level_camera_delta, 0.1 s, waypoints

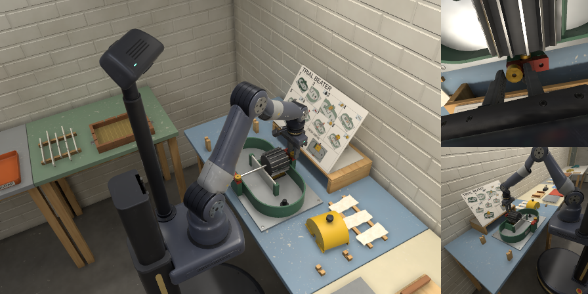R 233 1088 1135, 0 100 0, -51 0 86, 31. Base. Camera 1212, -5 67 74, 100 7 0

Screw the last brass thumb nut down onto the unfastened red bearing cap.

R500500500501601500469 B500500500
